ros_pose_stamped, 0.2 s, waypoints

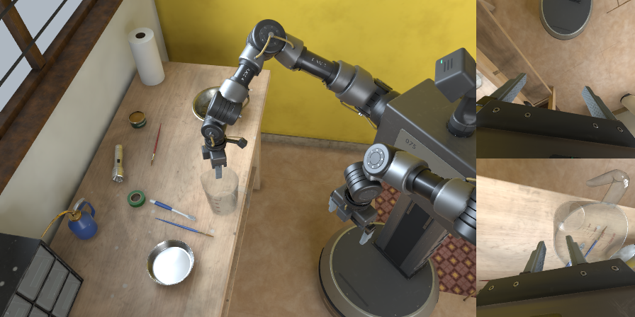R 550 -448 1012, 10 3 -99, 37 93 7, 40. L 388 -18 1113, 0 0 -100, 0 100 0, 110. Camera 875 263 2104, -30 -52 -80, -83 56 -6
right_pose: {position: {x: 0.5501, y: -0.4476, z: 1.0120}, orientation: {x: 0.189, y: 0.981, z: 0.026, w: 0.044}}
right_gripper: {position: 0.0403}
left_pose: {position: {x: 0.3876, y: -0.0175, z: 1.1127}, orientation: {x: 0.000, y: -1.000, z: 0.000, w: 0.001}}
left_gripper: {position: 0.1100}

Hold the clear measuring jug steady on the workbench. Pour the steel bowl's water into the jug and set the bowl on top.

right_pose: {position: {x: 0.5507, y: -0.4475, z: 1.0130}, orientation: {x: 0.191, y: 0.980, z: 0.024, w: 0.045}}
left_pose: {position: {x: 0.3881, y: -0.0176, z: 1.1125}, orientation: {x: 0.000, y: -1.000, z: 0.000, w: 0.001}}
